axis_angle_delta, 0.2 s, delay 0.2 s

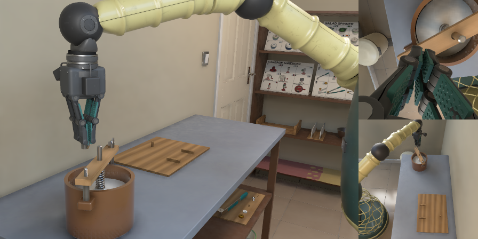R 762 356 259, 0 0 -100, -53 -85 0, 3. Base. Camera 338 980 484, 31 -92 -24, -94 -33 4

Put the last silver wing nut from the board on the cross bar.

position: 0.1 1.2 -0.5; rotation: 0.42 -0.20 0.88 1.0; gripper: 0.0
base: 0.0 0.0 0.0
